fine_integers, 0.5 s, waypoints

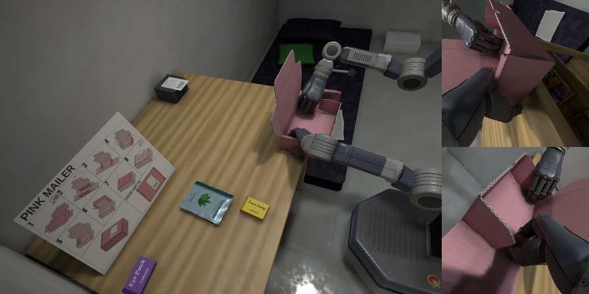R 561 -144 800, 23 3 -97, 4 100 3, 0, tips 20 43 122, 21 55 127, 5 51 124, -12 48 120, -27 47 109. L 570 88 799, 53 -1 -85, 1 100 0, 18, tips 13 -35 123, 20 -68 124, 4 -67 125, -13 -68 121, -28 -68 109. Base. Camera 474 750 1613, 34 -56 -76, -91 -38 -14
56055,-14396,79978,596,29049,440,0,1978,4317,12223,2069,5483,12665,480,5146,12444,-1193,4786,12041,-2725,4741,10896,57025,8786,79852,97,25842,-86,1771,1267,-3513,12334,1967,-6821,12369,372,-6748,12487,-1258,-6795,12138,-2756,-6847,10936,0,0,0

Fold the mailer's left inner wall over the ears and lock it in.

55932,-15000,78100,697,29215,99,7,2045,7444,10407,1886,2959,11458,486,4133,11975,-1137,4465,11895,-2721,4760,10888,57100,8727,78190,107,25851,-89,1583,1277,-3483,12338,1967,-6721,12369,369,-6432,12421,-1255,-6852,12134,-2744,-6837,10935,2,-7,-1
